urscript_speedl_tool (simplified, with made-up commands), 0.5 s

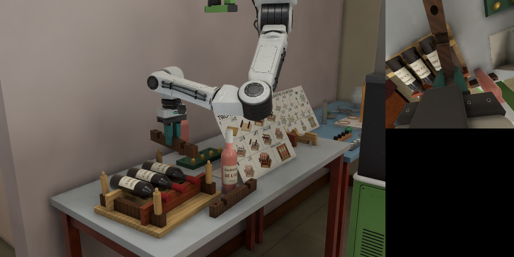R -82 425 1342, 0 100 0, 80 0 60, 23. Base. Camera 619, -1 27 96, 100 3 0

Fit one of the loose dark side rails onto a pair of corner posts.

speedl(in_tool([-0.049, 0.034, 0.021, 0.01, 0.00, -0.48]), a=5)
rq_move(254)
set_base([0.000, 0.000, 0.000])
